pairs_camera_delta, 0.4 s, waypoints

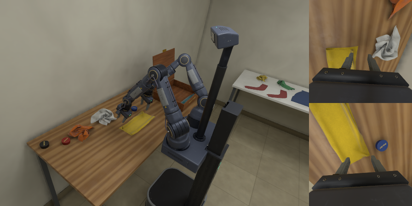R -86 26 1574, -24 75 62, -60 -62 51, 65. L -252 120 1407, -36 66 66, -73 -64 24, 44. Base. Camera 1006, 11 -83 -55

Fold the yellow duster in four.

R: position x=+0 y=+0 z=+0 | L: position x=+27 y=+22 z=+58 rotation rx=-7.6 ry=+4.9 rz=-9.0 grip=-6 | base forward=+0 left=+0 turn_left=+0.0
